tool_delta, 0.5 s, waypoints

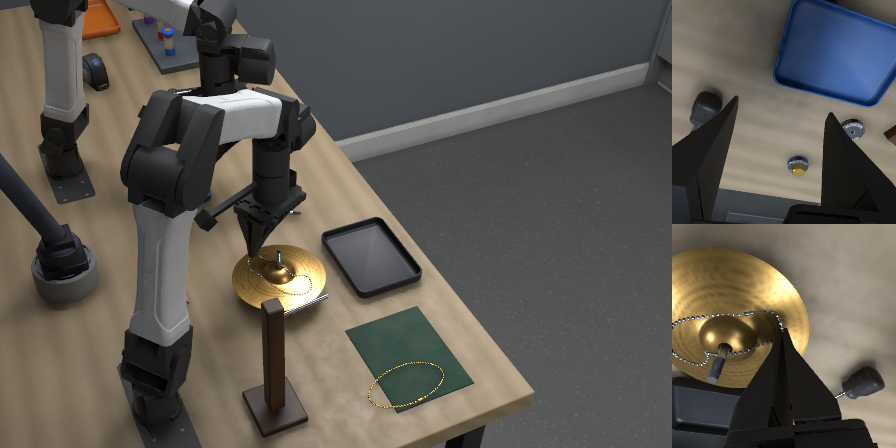R -103 921 978, -3 100 1, -81 -3 58, 1. L -211 878 1180, -1 100 0, -50 0 87, 75. Camera 986, 2 66 75, 100 -3 0

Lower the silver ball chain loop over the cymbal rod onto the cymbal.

R499503515500500500499 L500500500
